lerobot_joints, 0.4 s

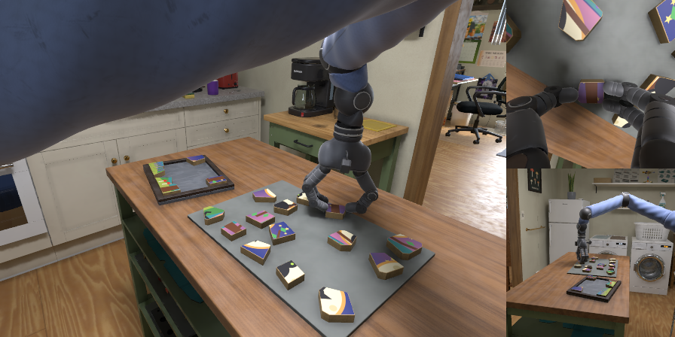R joints 117 33 -124 96 -69 21 28, 821 -229 29, -1 2 -100, -53 85 2, 38, tips 0 -31 159, 15 28 160, -15 30 160. Torso joints 581. Base. Camera 259 -584 403, 60 70 -39, 76 -65 0
{"j1.pos": 117.4, "j2.pos": 33.2, "j3.pos": -124.0, "j4.pos": 96.1, "j5.pos": -68.6, "j6.pos": 21.4, "j7.pos": 28.0, "grip.pos": 25, "thumb_x.pos": 0.0, "thumb_y.pos": -31.0, "thumb_z.pos": 159.1, "index_x.pos": 15.2, "index_y.pos": 28.4, "index_z.pos": 160.4, "middle_x.pos": -15.2, "middle_y.pos": 30.1, "middle_z.pos": 160.1, "t1.pos": 580.6, "forward.pos": 0.0, "left.pos": 0.0, "turn_left.pos": 0.0}

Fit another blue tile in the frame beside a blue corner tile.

{"j1.pos": 117.8, "j2.pos": 33.1, "j3.pos": -123.8, "j4.pos": 96.2, "j5.pos": -68.9, "j6.pos": 21.8, "j7.pos": 27.4, "grip.pos": 15, "thumb_x.pos": 0.0, "thumb_y.pos": -25.3, "thumb_z.pos": 157.0, "index_x.pos": 15.2, "index_y.pos": 24.3, "index_z.pos": 159.1, "middle_x.pos": -15.2, "middle_y.pos": 25.6, "middle_z.pos": 158.2, "t1.pos": 580.7, "forward.pos": -0.1, "left.pos": 0.0, "turn_left.pos": 0.0}
